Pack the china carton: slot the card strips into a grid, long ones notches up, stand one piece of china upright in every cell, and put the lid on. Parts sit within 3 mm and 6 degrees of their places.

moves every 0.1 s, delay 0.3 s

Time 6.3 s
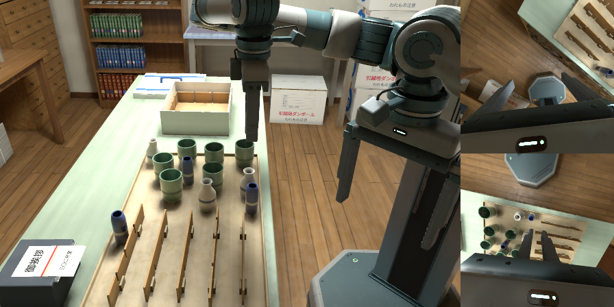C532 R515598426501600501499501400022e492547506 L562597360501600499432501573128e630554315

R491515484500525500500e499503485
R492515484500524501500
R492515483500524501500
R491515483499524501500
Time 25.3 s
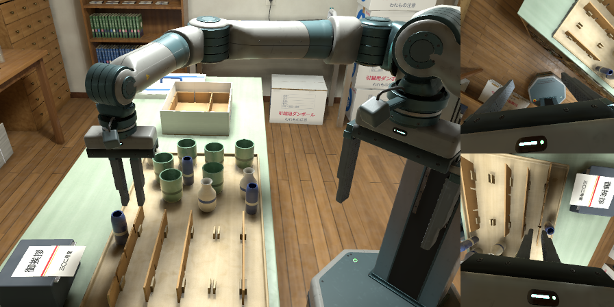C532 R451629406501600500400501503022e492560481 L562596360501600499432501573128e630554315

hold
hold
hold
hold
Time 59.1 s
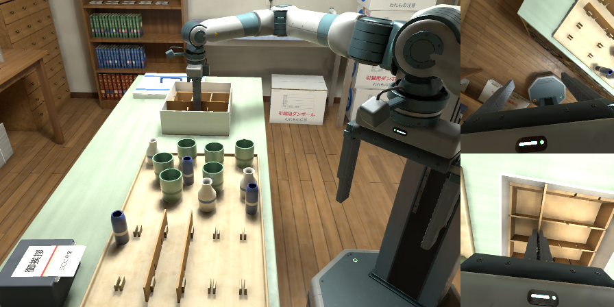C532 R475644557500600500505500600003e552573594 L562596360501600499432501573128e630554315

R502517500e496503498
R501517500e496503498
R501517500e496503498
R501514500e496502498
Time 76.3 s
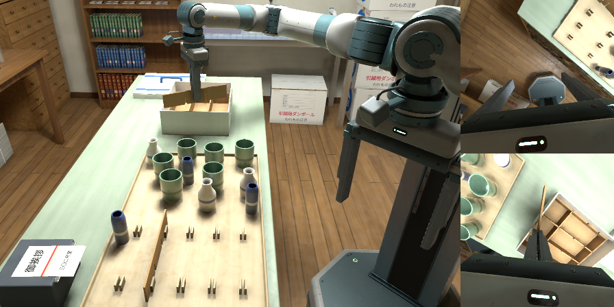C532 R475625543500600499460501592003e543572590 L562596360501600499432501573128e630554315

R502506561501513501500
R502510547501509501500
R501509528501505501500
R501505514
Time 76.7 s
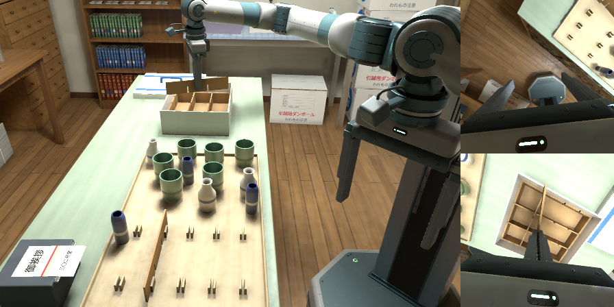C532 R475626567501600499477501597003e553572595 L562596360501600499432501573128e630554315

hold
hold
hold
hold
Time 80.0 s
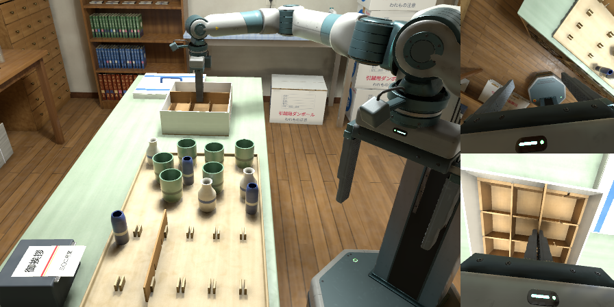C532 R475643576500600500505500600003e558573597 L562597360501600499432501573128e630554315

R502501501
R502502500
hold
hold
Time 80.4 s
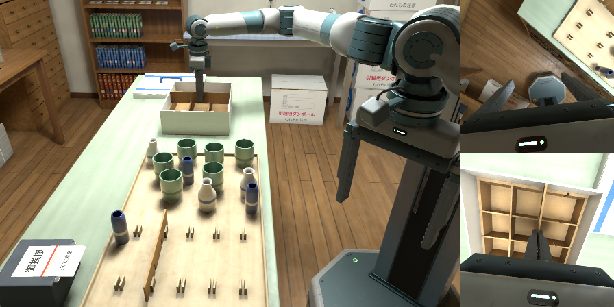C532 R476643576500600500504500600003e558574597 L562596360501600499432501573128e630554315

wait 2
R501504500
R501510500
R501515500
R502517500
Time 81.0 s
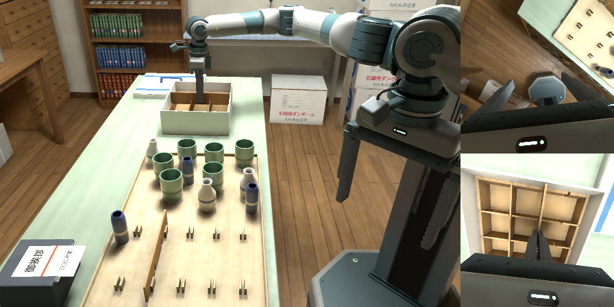C532 R476644576500600500504500600003e558573597 L562596360501600499432501573128e630554315

R501517500
R502517500e499506499
R501514500
R501511500
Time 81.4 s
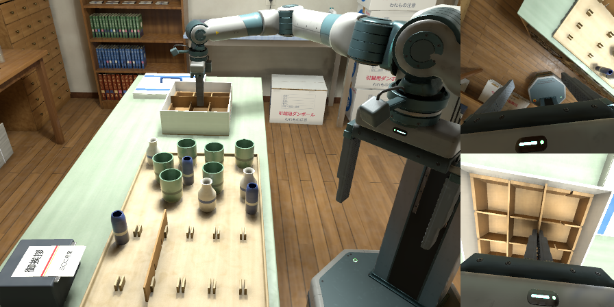C532 R476648576500600500504500600003e558574597 L562596360501600499432501573128e630554315

hold
hold
hold
hold
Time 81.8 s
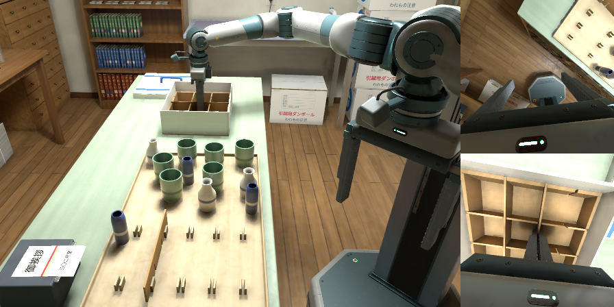C532 R476653576500600500504500600003e558575597 L562596360501600499432501573128e630554315

R502499500500500500515
R502499500500500500510
hold
hold
hold
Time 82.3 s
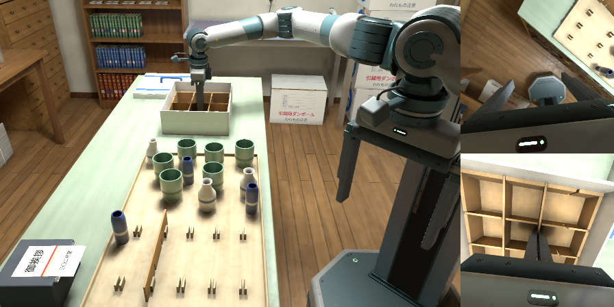C532 R476654576500600500504500600014e558575597 L562596360501600499432501573128e630554315

hold
R501490500
R501479500
R501465500
R501454500e499496500
R501448499
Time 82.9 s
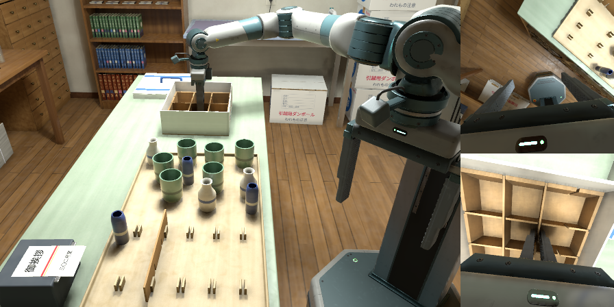C532 R476654576500600500504500600013e558575597 L562596360501600499432501573128e630554315

R501446496
R500455479500496500500
R498466458500491500500
R497480440500486500500e473495489
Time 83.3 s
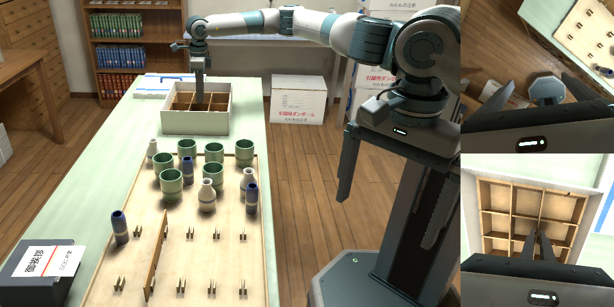C532 R476641576500600500504500600013e559573597 L562596360501600499432501573128e630554315

R496490431500483499500e468496486
R496496428500482499500e466498484
R496498427500482500509e464496482
R496499427500482500500
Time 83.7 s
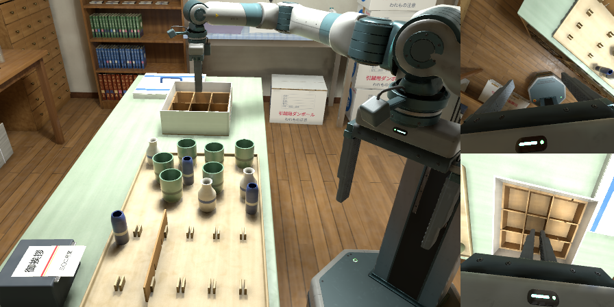C532 R475629566499600500496500600013e555571596 L562596360501600499432501573128e630554315

R496499427499482500500
R496499427499481500500
R496499427499481500500
R496498427499481500500
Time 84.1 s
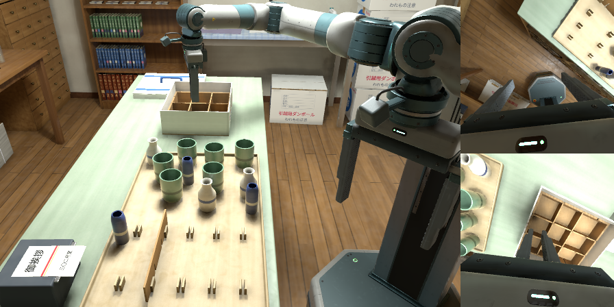C532 R473628543500600501476499597022e544570590 L562597360501600499432501573128e630554315

R496498427500482500500
R496498427500482500500
R496499427499481500500
R496499427499481500500e458492452
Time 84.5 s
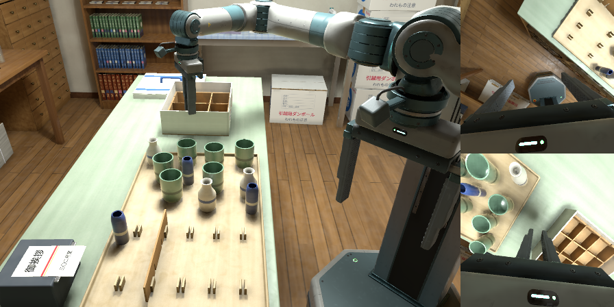C532 R472628519500600500457500590022e530567581 L562596360501600499432501573128e630554315

R496499427499481500500e460490449
R496498427500482500500
R496498427499482501500
R496498427499482501500
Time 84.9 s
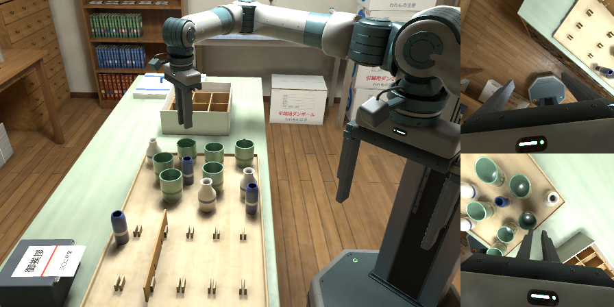C532 R470628495500600500439500579022e516564567 L562596360501600499432501573128e630554315

R497499427499481500500
R496499427500481500500
R496499427500481500500
R496498427500482501500e477495431
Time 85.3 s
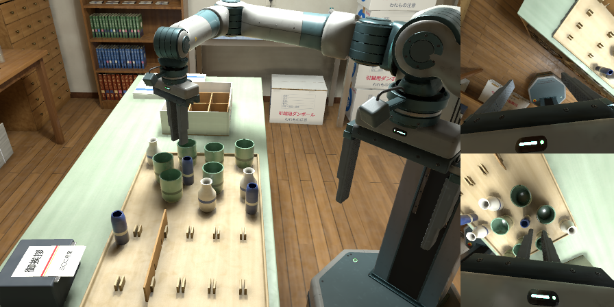C532 R469628471500600500424500565022e504561549 L562597360501600499432501573128e630554315

R496498427499482501500e481493430
R496498427499482501500e485494430
R496499427499481501500
R496498427499481501500
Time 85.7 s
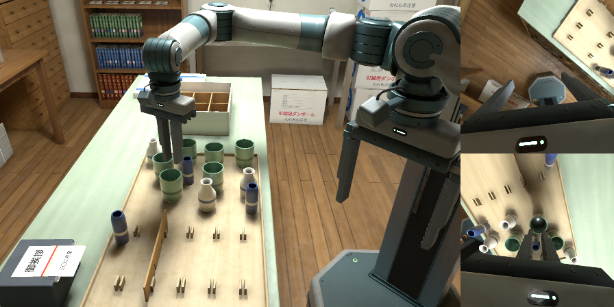C532 R467628448501600501412500547022e495560528 L562596360501600499432501573128e630554315

R496499427499482501500
R496500427499482501500
R497502430500483501500
R498508441500486501500
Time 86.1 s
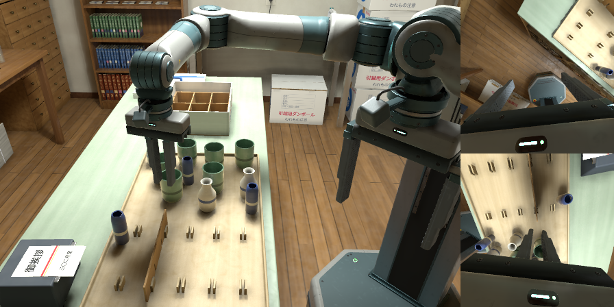C532 R466628424500600500404500527022e491558505 L562597360501600499432501573128e630554315

R498512456499490501500
R499511475499494501500
R500507489
hold
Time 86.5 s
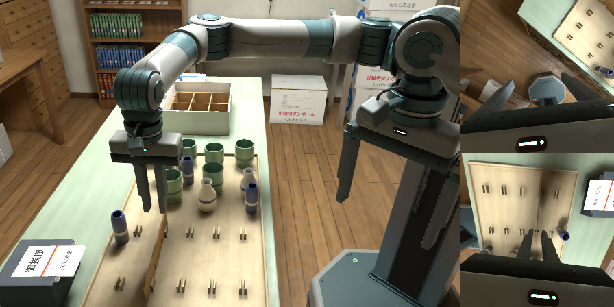C532 R465629401501600501400500508022e492559482 L562597360501600499432501573128e630554315

R501499500
hold
hold
hold
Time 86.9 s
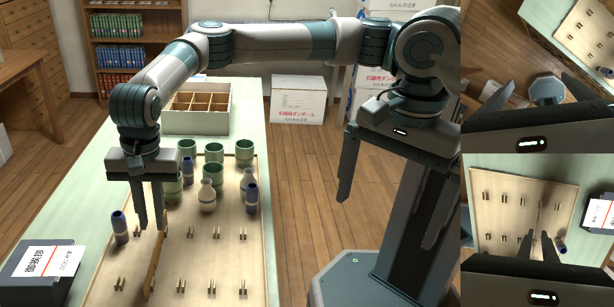C532 R464632394500600500400500503022e493561475 L562596360501600499432501573128e630554315

hold
hold
R501498501
hold
hold
R501499501
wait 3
R502510500
R503523500
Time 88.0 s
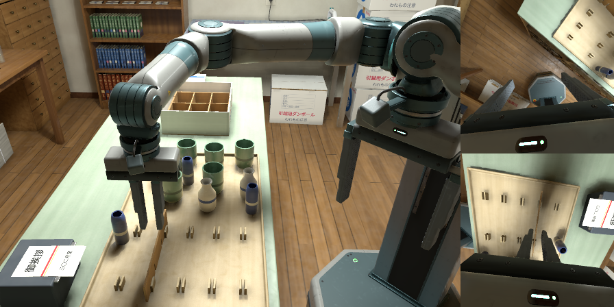C532 R464632395500600500400500503022e493561475 L562596360501600499432501573128e630554315

R503539500
R502548500
R501548501
R501541501
R501526501
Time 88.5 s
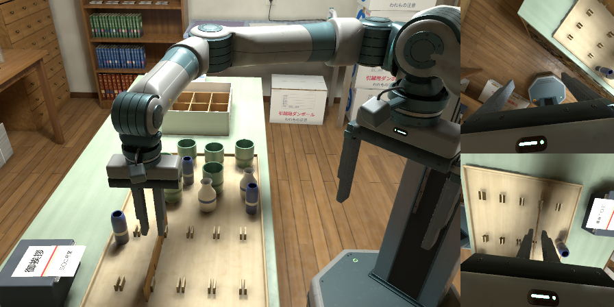C532 R464638395500600500400500503022e493564475 L562596360501600499432501573128e630554315

hold
hold
hold
hold
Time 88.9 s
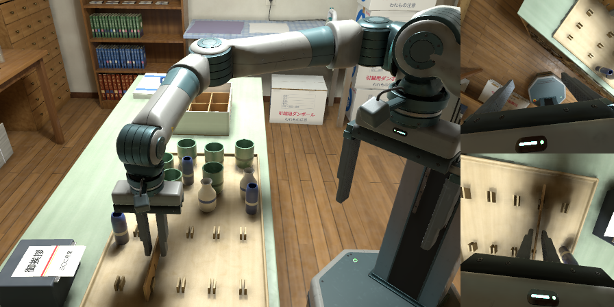C532 R464652395500600500400500503022e493572474 L562597360501600499432501573128e630554315

R501499500500500500478
hold
hold
hold
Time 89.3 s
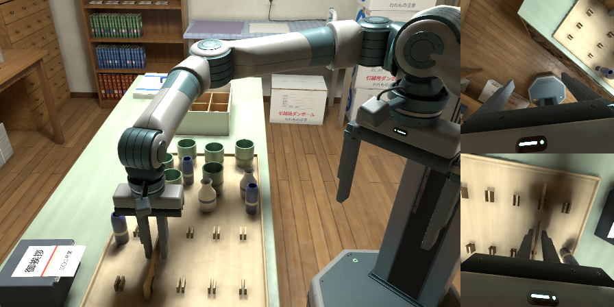C532 R464653395500600500400500503020e493572474 L562596360501600499432501573128e630554315

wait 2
R501491500
R501482500
R501469500
R501462501
R501464501
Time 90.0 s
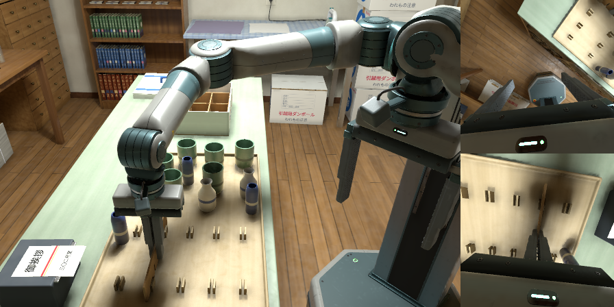C532 R464653395500600500400500503003e493572474 L562597360501600499432501573128e630554315

R502472501
R502483500
hold
R501496500
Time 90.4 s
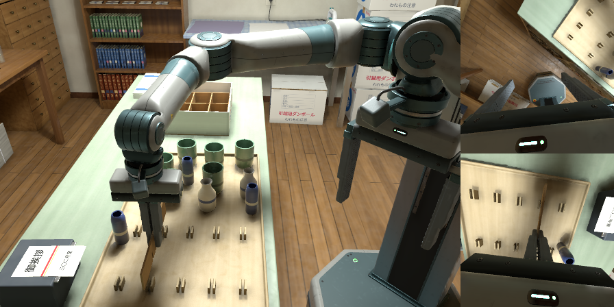C532 R464643395500600500400500503003e493567475 L562596360501600499432501573128e630554315

hold
hold
R501494501
R502488501
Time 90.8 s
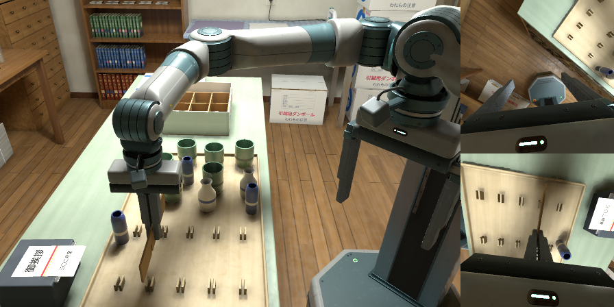C532 R464639395500600500400500503003e493565475 L562597360501600499432501573128e630554315

R502479500
R502472503500501500500e501483500
R502467519500503500500e498480516
R503467538500506500500e495483535
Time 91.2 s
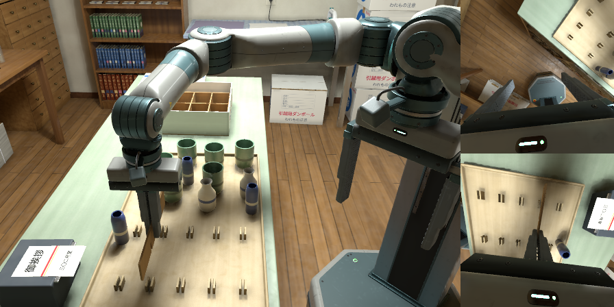C532 R464637395500600500400500503003e493564476 L562597360501600499432501573128e630554315

R505475557500510500500e494489554
R506485569500513499500
R507494573500514499500
R507498574501515499500
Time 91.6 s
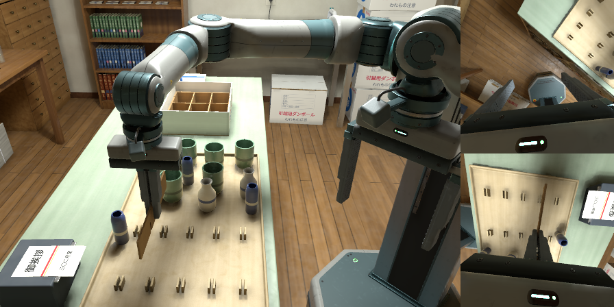C532 R465627401499600500400499507003e492559481 L562596359501600500432501573128e630554315

R507499574501515499500
R507499575501516499500
R507499575500515499500
R507499575500515499500
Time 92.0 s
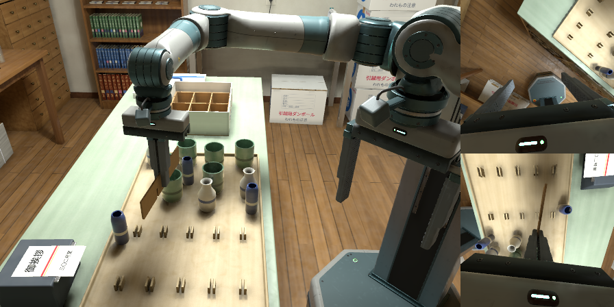C532 R466625425499600499403499523003e491557504 L562596360501600499432501573128e630554315

R507499575501515499500
R507499574501515500500
R507499574501515500500
R507499574501515500500
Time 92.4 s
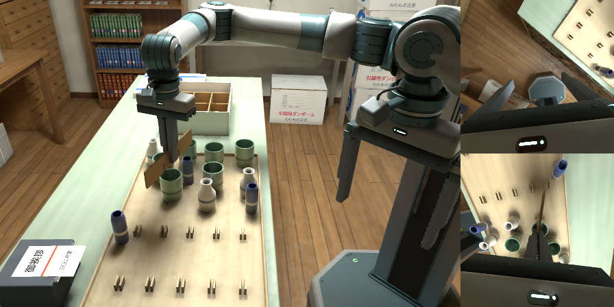C532 R467625449500600499408500539003e495559527 L562596360501600500432501573128e630554315

R507499574500515499500
R507499574500515499500
R507499574500515500500
R507498574501515500500
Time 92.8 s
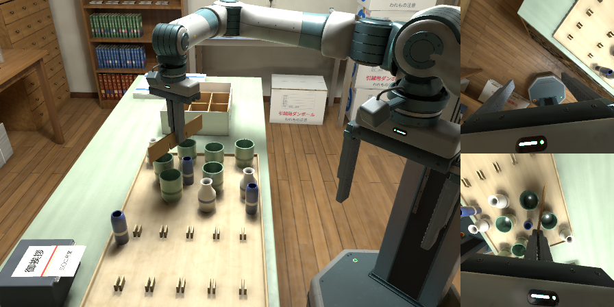C532 R469625473500600500416500554003e503561548 L562596360501600500432501573128e630554315

R507498574501516500500
R507498574501515500500
R507499574501515500500e542510538
R507499574501515500500e542511534
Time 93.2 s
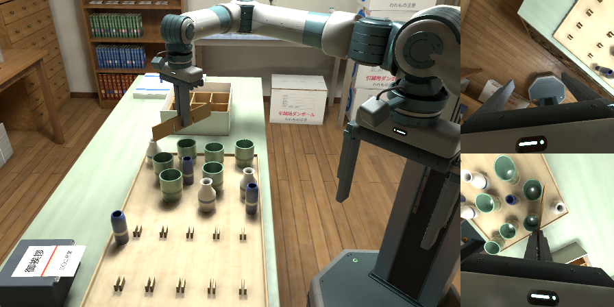C532 R470625497500600499426500568003e516564567 L562596360501600500432501573128e630554315

R507499575501515500500e541512531
R506498574500515500500e540511528
R507499574500515500500
R507499574500515500500
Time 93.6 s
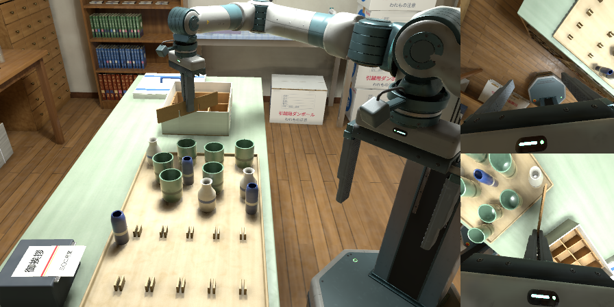C532 R472625521500600500439500579003e530567580 L562597360501600500432501573128e630554315

R507499574501515500500
R506498574501515500500e531505516
R507499574501515500500e527505513
R507499574501516500500
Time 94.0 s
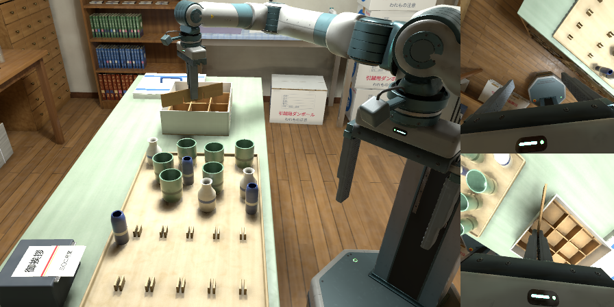C532 R473625545500600499453501588003e543570590 L562596360501600499432501573128e630554315

R507500574501515500500e525493511
R507501573501514500500
R506505562501512501500
R504509548501509501500
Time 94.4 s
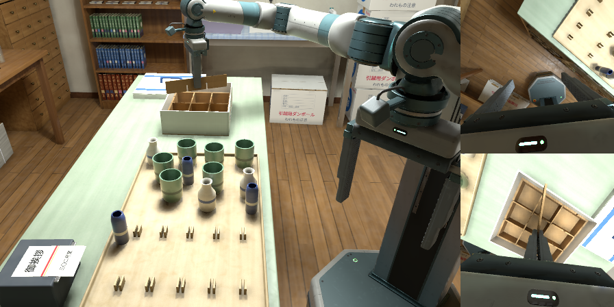C532 R474625570501600499470501595003e553572595 L562596360501600499432501573128e630554315

R503509529
hold
hold
hold
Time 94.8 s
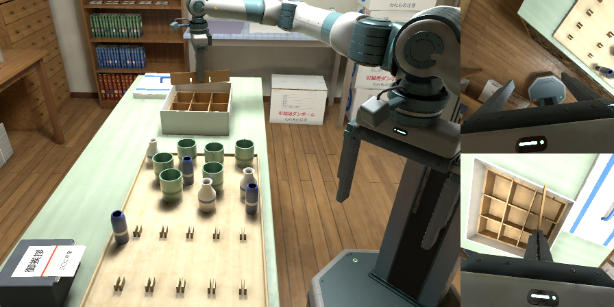C532 R476628589500600499482501598003e560569598 L562596360501600499432501573128e630554315

hold
hold
hold
R501499499
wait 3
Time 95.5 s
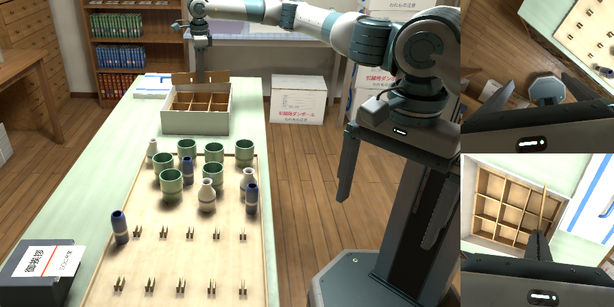C532 R476629591500600500483500599003e560569598 L562596360501600499432501573128e630554315

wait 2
R503506500
R503513500500501500500
R503519500500506500500
R502520500500511500500e499507499
R502520499500515501500
R502519499500516501500
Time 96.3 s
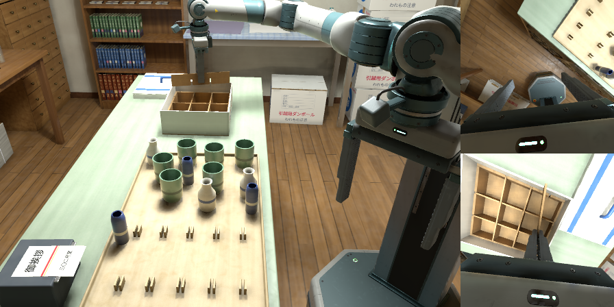C532 R476631591500600500483500599003e561570598 L562596360501600499432501573128e630554315

R502517499500513501500
R502513500500508500500
R501509500500504500500
R501507500
